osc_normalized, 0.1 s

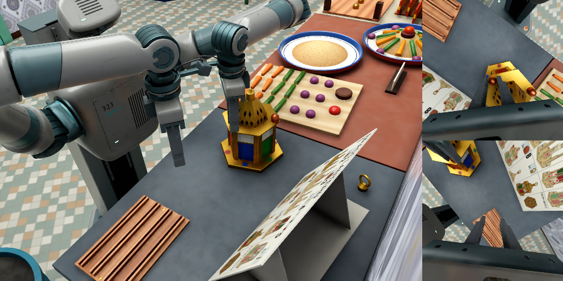R 467 -97 240, 0 0 -100, 82 -58 0, 42. L 434 141 151, -1 0 -100, -75 67 0, 28. Base. Camera 939 -449 794, -53 52 -67, 75 66 -8

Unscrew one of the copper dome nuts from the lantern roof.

[0.002, 0.000, -0.001, 0.000, 0.000, 0.000, 0.34, 0.001, 0.000, 0.005, -0.001, 0.000, 0.307, 0.76, 0.000, 0.000, 0.000]
